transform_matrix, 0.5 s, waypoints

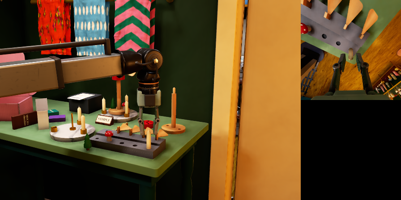R 686 -424 91, 0 0 -100, 55 -83 0, 30. Base. Camera -168 -880 426, 86 45 -24, 47 -88 0
matrix: 0.834 0.552 0.004 0.686 0.552 -0.834 0.000 -0.424 0.003 0.003 -1.000 0.091; gripper: 0.030
base: 0.000 0.000 0.000

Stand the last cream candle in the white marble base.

matrix: 0.834 0.552 -0.002 0.686 0.552 -0.834 -0.005 -0.424 -0.004 0.003 -1.000 0.075
